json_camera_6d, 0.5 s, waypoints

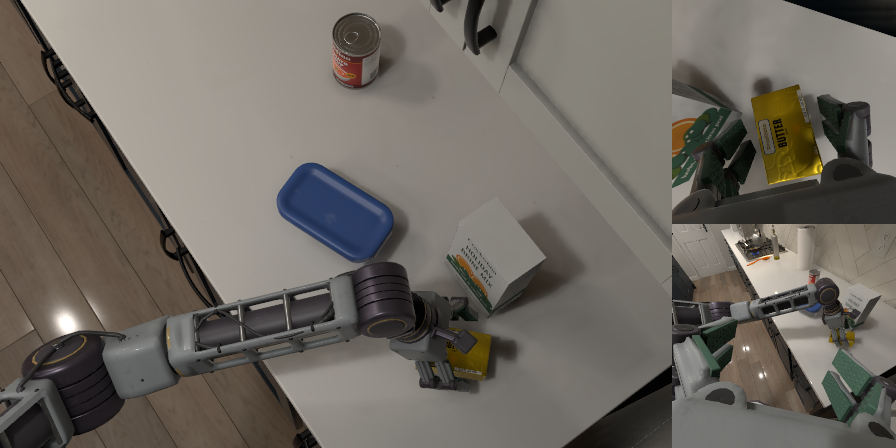R -22 347 906, -19 -59 78, 95 10 31, 112. L 170 179 1293, 49 37 79, -17 93 -33, 90. Camera 1311, 0 -34 -94
{"right": {"position": [-0.022, 0.347, 0.906], "rotation": [0.260, -0.802, -0.537, 0.946, 0.099, 0.309], "gripper": 0.112}, "left": {"position": [0.170, 0.179, 1.293], "rotation": [0.855, -0.027, -0.518, -0.172, 0.928, -0.332], "gripper": 0.090}}

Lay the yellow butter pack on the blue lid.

{"right": {"position": [-0.022, 0.347, 0.906], "rotation": [0.259, -0.802, -0.538, 0.946, 0.099, 0.309], "gripper": 0.112}, "left": {"position": [0.169, 0.179, 1.292], "rotation": [0.856, -0.027, -0.517, -0.172, 0.927, -0.333], "gripper": 0.052}}
